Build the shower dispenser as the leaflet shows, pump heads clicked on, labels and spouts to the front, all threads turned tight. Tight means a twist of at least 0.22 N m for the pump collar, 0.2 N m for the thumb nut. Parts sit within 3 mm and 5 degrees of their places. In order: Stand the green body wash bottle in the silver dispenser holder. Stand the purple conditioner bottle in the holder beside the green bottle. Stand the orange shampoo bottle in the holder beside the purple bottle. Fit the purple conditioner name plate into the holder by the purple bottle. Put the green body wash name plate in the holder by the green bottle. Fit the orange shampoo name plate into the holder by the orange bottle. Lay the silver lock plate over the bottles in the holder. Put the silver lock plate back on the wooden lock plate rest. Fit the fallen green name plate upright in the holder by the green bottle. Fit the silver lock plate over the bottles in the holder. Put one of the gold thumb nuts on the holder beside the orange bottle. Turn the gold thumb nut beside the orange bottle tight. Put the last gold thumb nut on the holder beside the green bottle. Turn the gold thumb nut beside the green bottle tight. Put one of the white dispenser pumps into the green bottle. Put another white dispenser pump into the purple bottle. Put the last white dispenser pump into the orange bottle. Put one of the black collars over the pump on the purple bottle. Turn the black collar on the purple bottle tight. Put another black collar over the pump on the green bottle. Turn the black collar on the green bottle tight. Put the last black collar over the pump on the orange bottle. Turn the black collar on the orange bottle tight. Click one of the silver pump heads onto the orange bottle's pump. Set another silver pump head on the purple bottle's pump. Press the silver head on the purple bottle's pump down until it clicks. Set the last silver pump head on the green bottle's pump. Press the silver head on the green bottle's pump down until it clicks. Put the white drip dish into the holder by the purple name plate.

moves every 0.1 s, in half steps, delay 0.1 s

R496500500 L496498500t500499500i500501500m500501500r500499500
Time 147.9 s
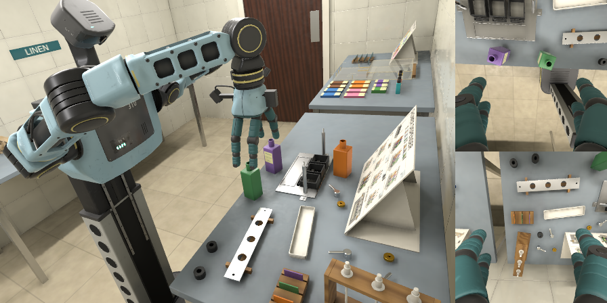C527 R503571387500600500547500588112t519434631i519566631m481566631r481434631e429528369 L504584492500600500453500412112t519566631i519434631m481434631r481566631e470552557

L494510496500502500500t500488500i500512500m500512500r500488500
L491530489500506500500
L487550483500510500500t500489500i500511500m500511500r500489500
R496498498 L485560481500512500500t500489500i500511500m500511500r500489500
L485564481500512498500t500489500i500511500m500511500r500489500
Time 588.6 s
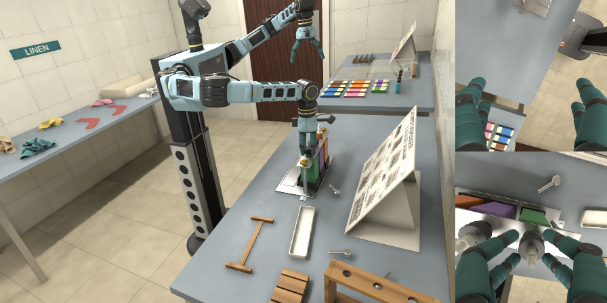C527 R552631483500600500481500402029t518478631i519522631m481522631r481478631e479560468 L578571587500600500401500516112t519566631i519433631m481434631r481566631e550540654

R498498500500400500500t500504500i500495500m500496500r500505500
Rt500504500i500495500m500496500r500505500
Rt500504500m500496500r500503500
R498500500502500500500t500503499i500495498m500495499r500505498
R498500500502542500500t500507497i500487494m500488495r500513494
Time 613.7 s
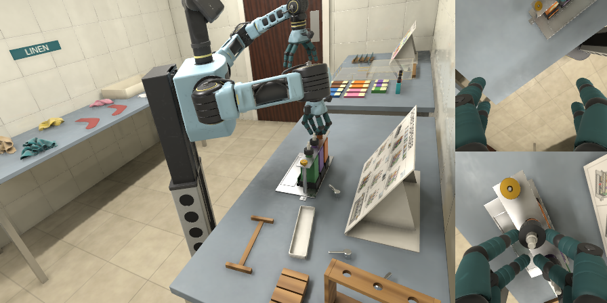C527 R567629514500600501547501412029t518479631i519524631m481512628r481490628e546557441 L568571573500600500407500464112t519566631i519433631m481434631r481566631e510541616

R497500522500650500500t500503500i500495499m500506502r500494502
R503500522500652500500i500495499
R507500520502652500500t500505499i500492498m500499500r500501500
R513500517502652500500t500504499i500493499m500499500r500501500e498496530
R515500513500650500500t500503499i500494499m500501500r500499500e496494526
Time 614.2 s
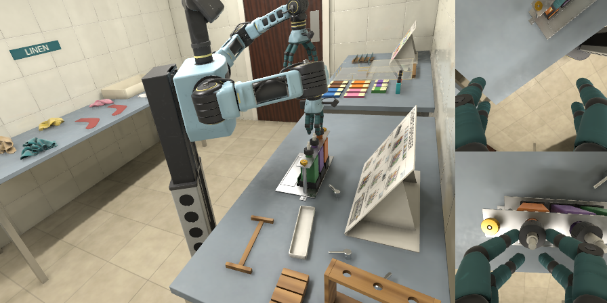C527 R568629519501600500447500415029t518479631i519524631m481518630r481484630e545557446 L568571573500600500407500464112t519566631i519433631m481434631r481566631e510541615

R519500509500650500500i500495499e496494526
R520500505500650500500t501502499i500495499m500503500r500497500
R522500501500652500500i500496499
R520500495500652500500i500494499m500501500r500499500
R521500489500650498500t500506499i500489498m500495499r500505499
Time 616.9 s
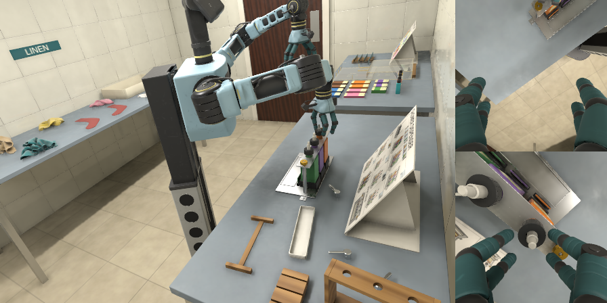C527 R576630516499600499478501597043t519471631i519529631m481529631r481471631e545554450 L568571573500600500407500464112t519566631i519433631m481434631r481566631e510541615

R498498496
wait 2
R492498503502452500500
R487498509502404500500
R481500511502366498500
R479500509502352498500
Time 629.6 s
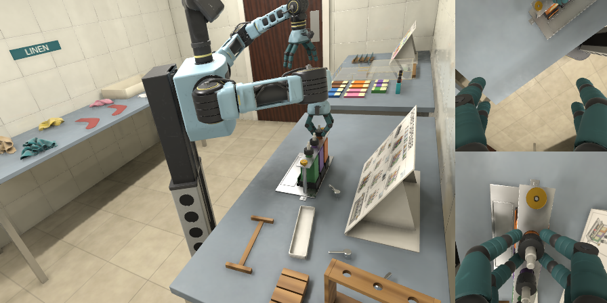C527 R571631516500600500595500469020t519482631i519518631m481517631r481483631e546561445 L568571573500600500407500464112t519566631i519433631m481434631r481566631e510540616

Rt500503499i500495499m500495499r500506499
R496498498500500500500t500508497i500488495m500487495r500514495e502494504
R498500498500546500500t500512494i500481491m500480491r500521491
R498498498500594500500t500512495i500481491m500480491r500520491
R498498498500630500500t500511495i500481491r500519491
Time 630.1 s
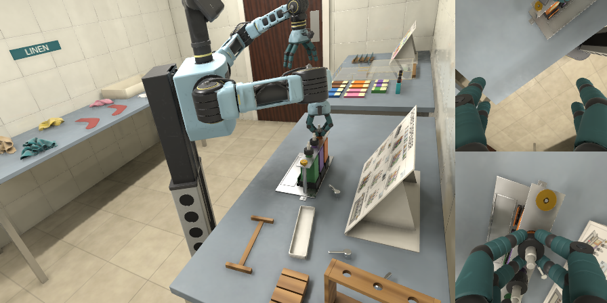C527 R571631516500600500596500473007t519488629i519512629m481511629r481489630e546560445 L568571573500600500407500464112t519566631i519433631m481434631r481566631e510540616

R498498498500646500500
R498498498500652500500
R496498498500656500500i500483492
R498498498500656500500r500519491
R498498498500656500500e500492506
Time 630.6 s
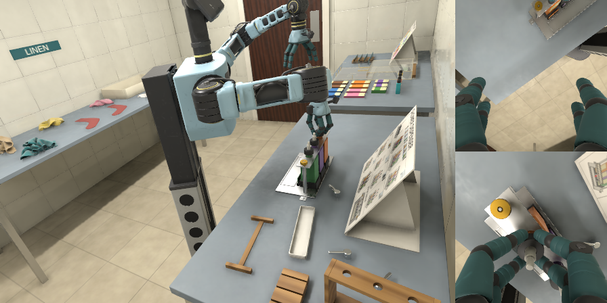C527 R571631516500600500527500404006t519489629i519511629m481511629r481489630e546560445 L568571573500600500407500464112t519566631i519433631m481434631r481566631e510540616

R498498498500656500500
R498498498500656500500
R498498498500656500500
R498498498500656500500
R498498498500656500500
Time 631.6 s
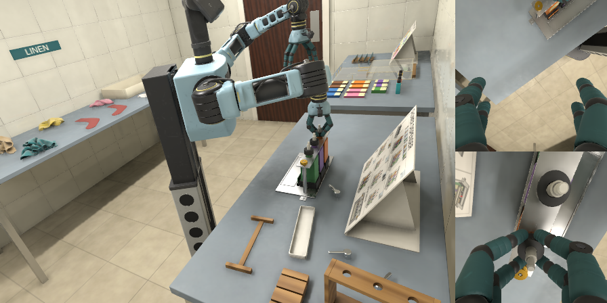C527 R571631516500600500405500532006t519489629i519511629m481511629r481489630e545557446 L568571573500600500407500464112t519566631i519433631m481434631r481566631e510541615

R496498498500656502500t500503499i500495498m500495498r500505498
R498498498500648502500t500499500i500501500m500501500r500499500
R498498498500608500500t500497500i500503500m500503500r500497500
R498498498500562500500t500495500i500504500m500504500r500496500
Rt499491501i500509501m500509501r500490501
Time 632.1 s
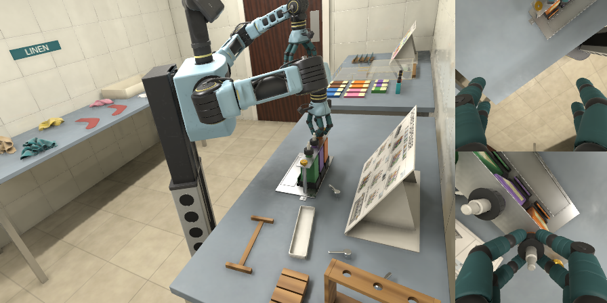C527 R571631516500600500471500596012t519486629i519514630m481514630r481486630e545554447 L568571573500600500407500464112t519566631i519433631m481434631r481566631e510540616

Rt499489502i500510501m500511501r500489501
Rm500507501
Rt500498500i500503500r500497500
Rt500501500i500501500
R498500498500476500500r500501500
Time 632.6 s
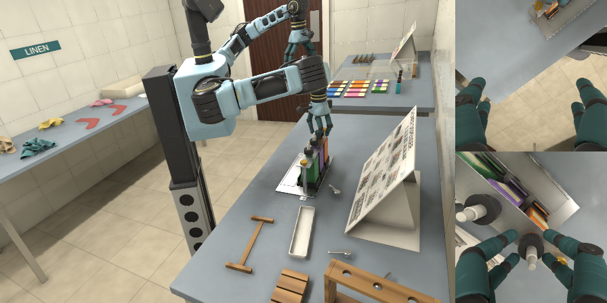C527 R571631516500600500478500597031t519476631i519523631m481523631r481476631e545554447 L568571573500600500407500464112t519566631i519433631m481434631r481566631e510540616

R498500498500434500500
R496500498500394500500
R496498498502370500500
R496498498502360500500
R498498496500356498500
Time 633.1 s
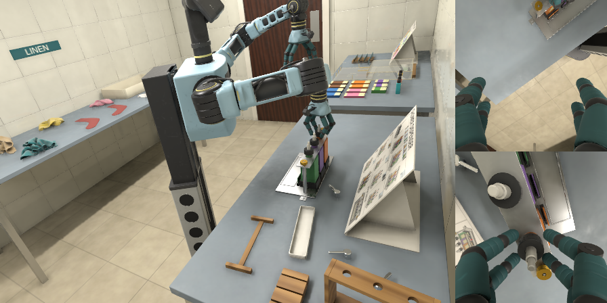C527 R571631516500600500429500570030t519477631i519523631m481523631r481477631e545555446 L568571573500600500407500464112t519566631i519433631m481434631r481566631e510540616

R498500496500356498500
R498500498500356498500
R498498498500356500500
R498498498500356500500
R498498498500356500500
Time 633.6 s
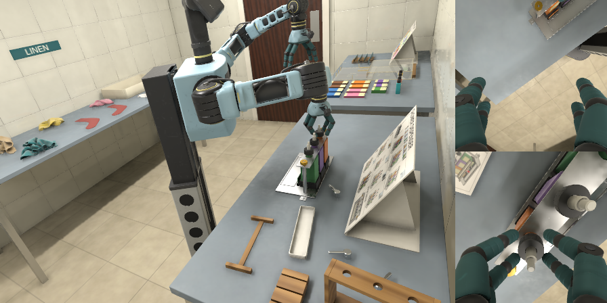C527 R571631515500600500403500478030t519477631i519523631m481523631r481477631e545557445 L568571573500600500407500464112t519566631i519433631m481434631r481566631e510540616

R498500498500356500500
R498500498500356498500
R498500498500356498500e500502502
R498498498500354500500
R496498498500354500500
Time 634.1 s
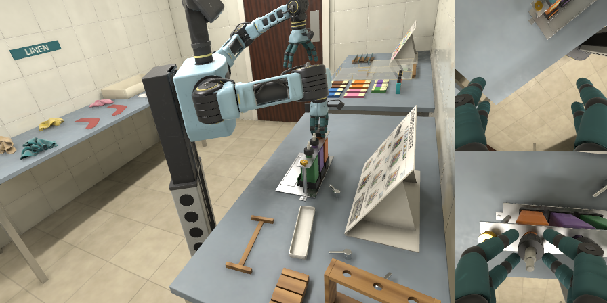C527 R571631515500600500467500406030t519477631i519523631m481523631r481477631e545559445 L568571573500600500407500464112t519566631i519433631m481434631r481566631e510541616

R498498498500356500500
R498500498502356500500
R498498498502356500500t500505500i500490500m500490500r500505500
R498498498500356500500
R496498498500380500500t500505500i500496500m500495500r500505500
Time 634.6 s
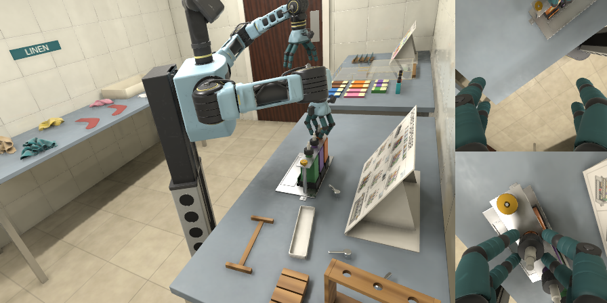C527 R571631516500600500562500422024t519479631i519519631m481519631r481479631e546560445 L568571573500600500407500464112t519566631i519433631m481434631r481566631e510541615

R496500498500422500500t500505500i500497500m500497500r500505500
Rt500505500r500505500
Rt500501499i500497499m500497499r500503499
R498498498500520500500t500505498i500490497m500490497r500508497
R498498498500566500500t500508496i500485494m500485494r500513494
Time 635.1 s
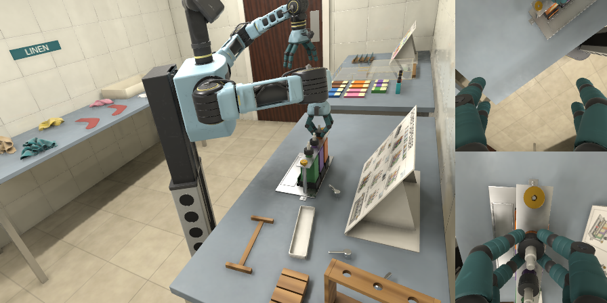C527 R571631516500600500590500455014t519485631i519515631m481514631r481485631e546561445 L568571573500600500407500464112t519566631i519433631m481434631r481566631e510541615

R498498498500606500500t500509496i500486494m500486494r500513494
R498498498500630498500i500488495
R498498498500640498500t500509496i500486494m500486493r500514494e500492504
R498498498500644500500t500511496i500484493m500484492r500516493
R498498498500646500500t500512495i500482491m500482491r500518492
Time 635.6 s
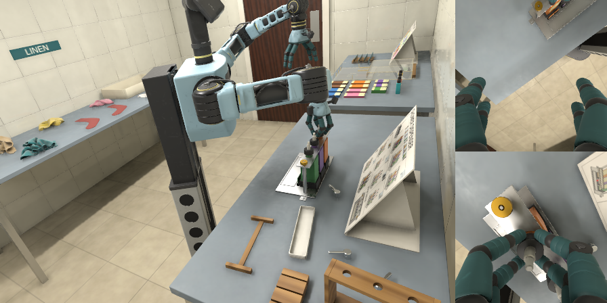C527 R571632515500600500534500406009t519486630i519512630m481511630r481487629e546560445 L568571573500600500407500464112t519566631i519433631m481434631r481566631e510541615

R498498498500646500500
R498498498500644500500r500517492
R498498498500644500500
R498498498500644500500
R498498498500646500500e500490506
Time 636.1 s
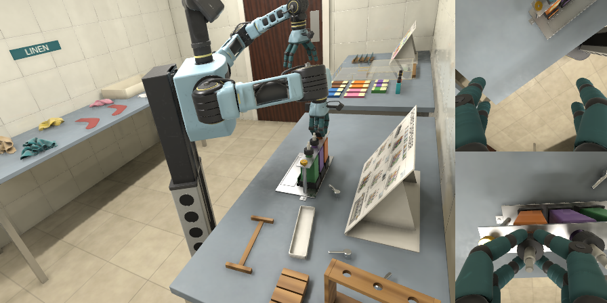C527 R571632516500600500439500421007t520488629i519511629m481510630r481488629e545559445 L568571573500600500407500464112t519566631i519433631m481434631r481566631e510540616

R498498498500646500500
R498496498500644500500
R498498498500644500500
R498498498500644500500t499507497i500486493m500485493r500513494
R498496498500622500500t499505498i500489495m500488494r500511495
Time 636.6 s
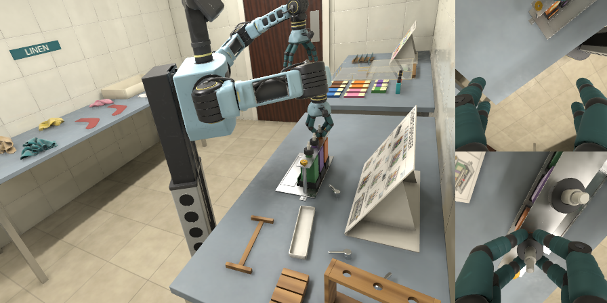C527 R571632516500600500400500509005t520489629i519510629m481510629r481490629e545557446 L568571573500600500407500464112t519566631i519433631m481434631r481566631e510540616

R498496496500580500500t499507497i500487494m500485493r500512494
Rt499510496i500486493m500483491r500513493
Ri500486493m500482491r500514493
Rt500511496i500485493m500481491r500515493
hold
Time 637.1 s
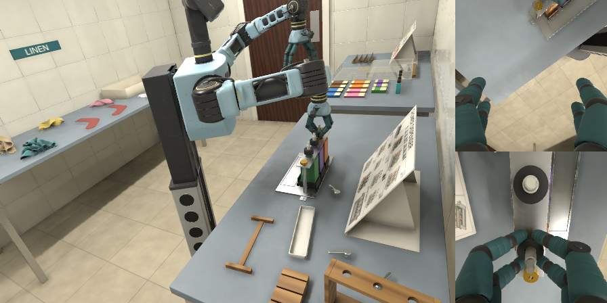C527 R571632516500600500413500549004t519488629i519509629m481510630r481491629e545556446 L568571573500600500407500464112t519566631i519433631m481434631r481566631e510540616

Rt500508497i500488495m500485494r500511495
Rt500503499i500496498m500495498r500504498
Rt500498500i500501500m500501500r500499500
Rt500496500i500503500m500503500r500497500
Rt499495500i500505500m500504500r500495500
Rt499490501i500513501m500511500r500487501
Rt499492501i500516501m500512500r500484501
Rt500495501i500518501m500511500r500483502
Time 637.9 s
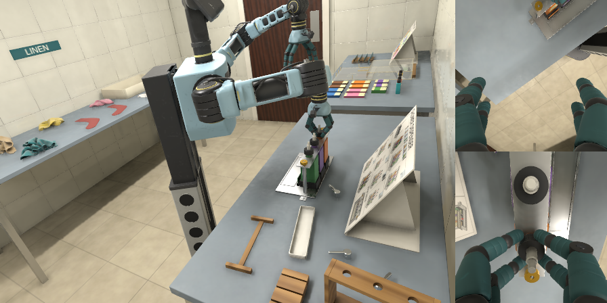C527 R571632515500600500414500550015t519481630i519512629m481517630r481488629e545556446 L568571573500600500407500464112t519566631i519433631m481434631r481566631e510540616

Ri500508501m500504500r500493501
Rt500499501i500501501m500500501r500500501
Ri500497501
Ri500497500
Rm500499500
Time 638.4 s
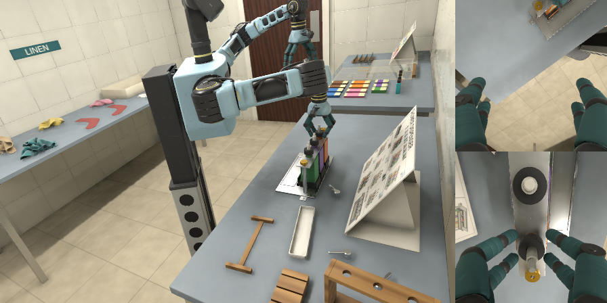C527 R571632515500600500414500552034t519476631i519526631m481525631r481475631e545556446 L568571573500600500407500464112t519566631i519433631m481434631r481566631e510540616

hold
hold
R498476498
R498454498t500499500i500501500m500501500r500499500
R500432498
R506422494500498500500
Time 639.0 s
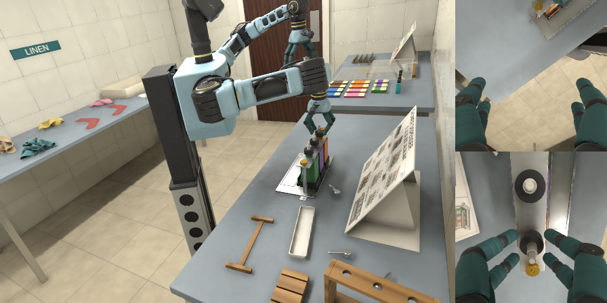C527 R571628515500600500414500552033t518475631i519525631m481524631r481476631e545555445 L568571573500600500407500464112t519566631i519433631m481434631r481566631e510540616

R533420482500494500500
R564426466500488500500
R595444450500480500500
R612464435500474500500
R619486419500466500500
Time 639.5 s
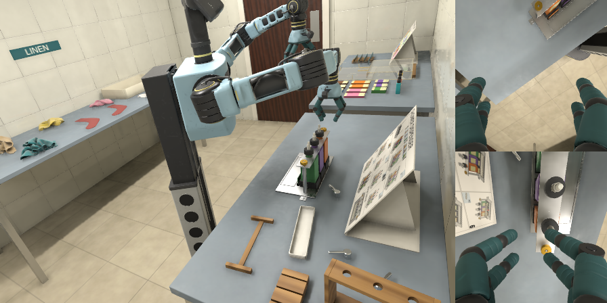C527 R582613510500600500411499545034t518475631i519525631m481525631r481475631e545550444 L568571573500600500407500464112t519566631i519433631m481434631r481566631e510540616

R612504407500462498500
R587528393500454498500
R556546383498450496500
R509564382498450498500
R467576390500452498500
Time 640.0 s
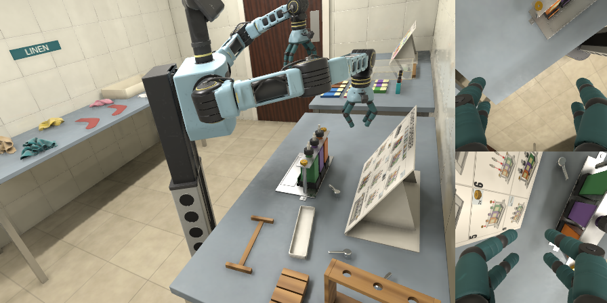C527 R601617491499600500401499517034t518475631i519525631m481525631r481475631e545554440 L568571573500600500407500464112t519566631i519433631m481434631r481566631e509540616

R428582403500456498500
R407584416500462500500e469514384
R394586431500468500500
R390590441500472502500
R393600451500478502500
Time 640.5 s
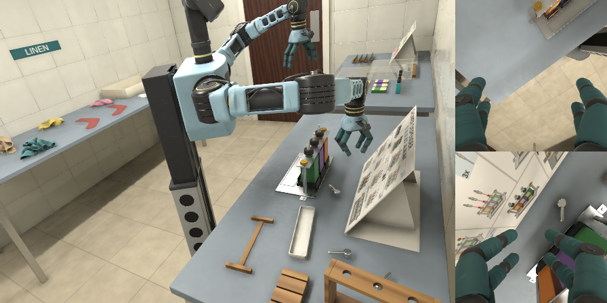C527 R587634473501600500401501489034t518475631i519525631m481525631r481475631e541557417 L568571572500600500407500464112t519566631i519433631m481434631r481566631e509540616

R400606460500480502500
R422604471500486502500
R445594480500490502500
R469564488
R484534495
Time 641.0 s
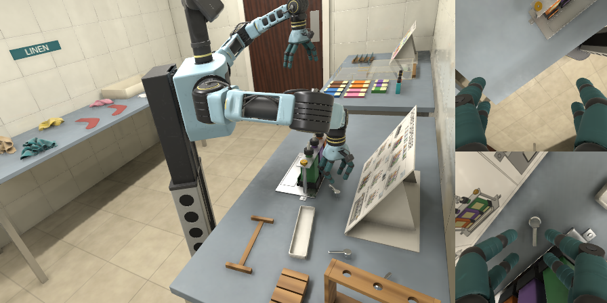C527 R571654466500600500403500477034t518475631i519525631m481525631r481475631e536564407 L568571572500600500407500464112t519566631i519433631m481434631r481566631e510540616

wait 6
R500500500
hold
hold
hold
R498518500
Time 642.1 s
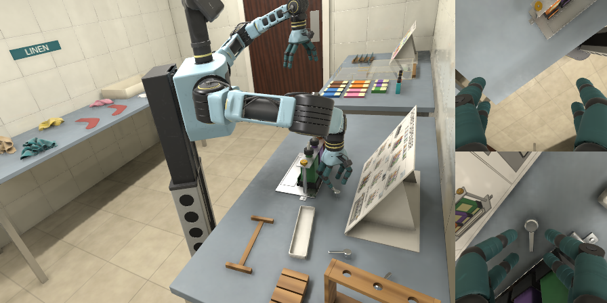C527 R570657466500600500403500477034t518475631i519525631m481525631r481475631e536567407 L568571572500600500407500464112t519566631i519433631m481434631r481566631e510540616

R498538500
R496550498
R498548498
R496534500
R498518500
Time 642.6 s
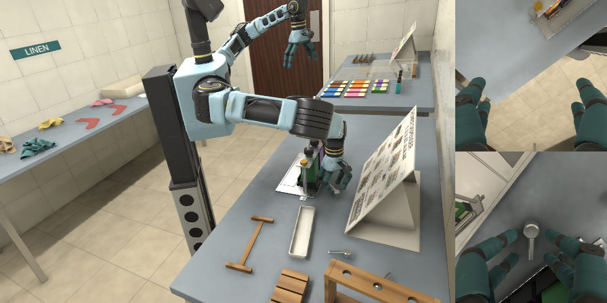C527 R570664466499600500403500477034t518475631i519525631m481525631r481475631e537570409 L568571572500600500407500464112t519566631i519433631m481434631r481566631e510540616

hold
R498502498t500506500i500494500m500494500r500506500
Rt500505499i500495499m500495499r500505499
Rt500514495i500479492m500478492r500522492
Rt500505500i500496500m500495500r500505500
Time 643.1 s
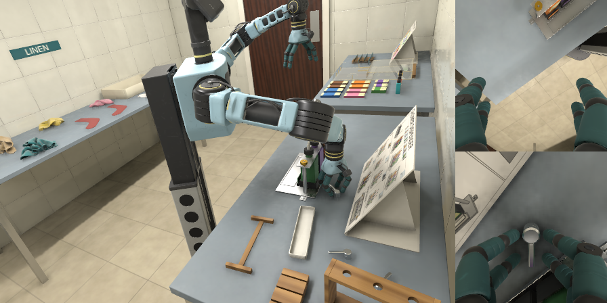C527 R570666466500600500403500477027t518479631i519522631m481522631r481478631e537572409 L568571572500600500407500464112t519566631i519433631m481434631r481566631e510540616

Rt500497502i500504502m500498502r500501502
Rt500499501i500500501m500503502r500497502
Rt500515494i500477491m500479491r500520491
Rt500528485i500460475m500463475r500537475
Rt500532481i500456467m500461468r500540469
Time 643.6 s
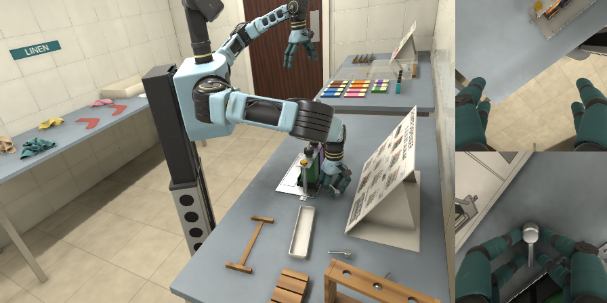C527 R570666466500600500403500477017t518483630i519516630m481511629r481489629e537572409 L568571572500600500407500464112t519566631i519433631m481434631r481566631e510540616

Rt500530482m500463470r500537470
hold
Rr500536471
Ri500457466m500463469
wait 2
R498474500e502484498
R498444500e499466488
R498406504500498500500e495448480
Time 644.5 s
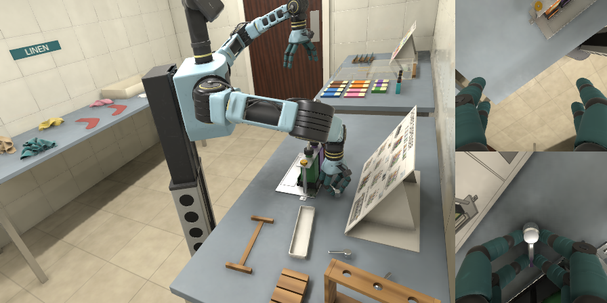C527 R570666466500600500403500477014t518485629i519515630m481509628r481492628e537571409 L568571572500600500407500464112t519566631i519433631m481434631r481566631e510540616

R497376510500494500500e495438482
R497358520500490500500
R494348532500486500500
R491350550500478500500
R490356565500470502500
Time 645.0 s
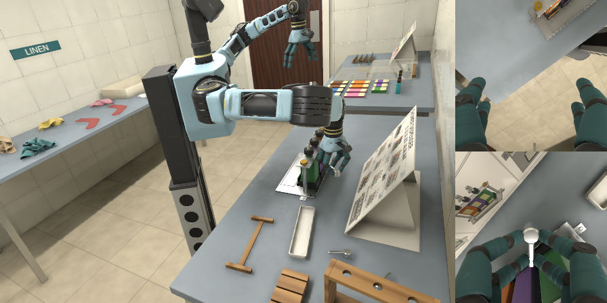C527 R570642469501600500404501473014t518485629i519515630m481509628r481492628e536559406 L568571572500600500407500464112t519566631i519433631m481434631r481566631e510540616

R488370587500460502500
R485384607500452502500
R482408627500444502500
R481430641500440500500e535472618
R481456649500436500500e530484630
